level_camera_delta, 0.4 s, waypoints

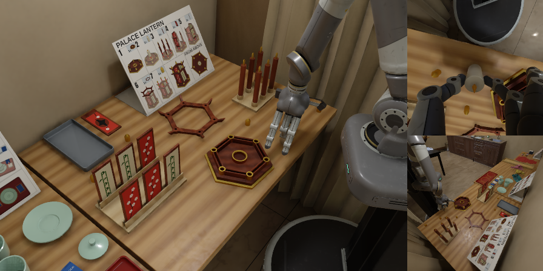R 312 901 975, 0 100 0, -48 0 -88, 34, tips 0 -31 176, 30 113 167, 0 26 178, -30 113 167. Base. Camera 969, 1 69 72, 100 -2 0

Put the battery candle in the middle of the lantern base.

R480455488500499500485t500509497i500487508m500486496r500492505 B500500500
